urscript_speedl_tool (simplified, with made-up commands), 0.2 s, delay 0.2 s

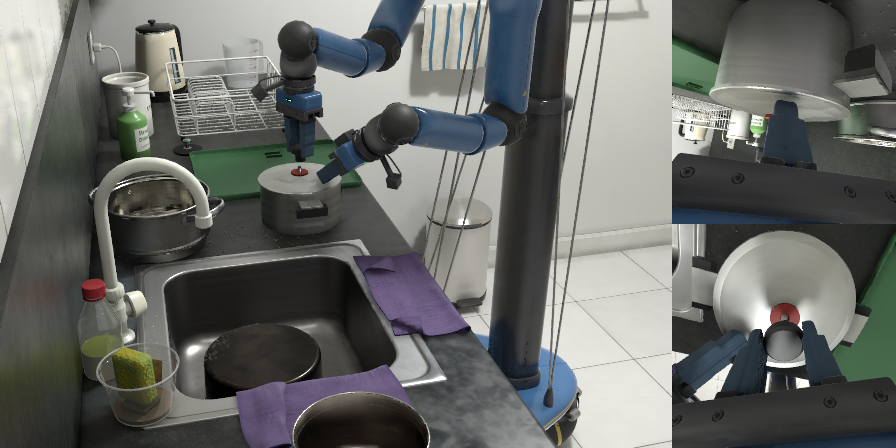R -80 571 1580, 0 100 0, -65 0 76, 37. L -28 615 1538, -63 63 45, -59 -1 -81, 0. Base. Camera 1630, 0 43 90, 100 1 0

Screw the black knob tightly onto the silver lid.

right: speedl(in_tool([-0.001, -0.005, 0.025, 0.00, 0.00, 0.00]), a=5)
right: rq_move(255)
left: speedl(in_tool([0.000, 0.000, 0.000, 0.00, 0.00, 0.00]), a=5)
left: rq_move(254)
set_base([0.000, 0.000, 0.00])
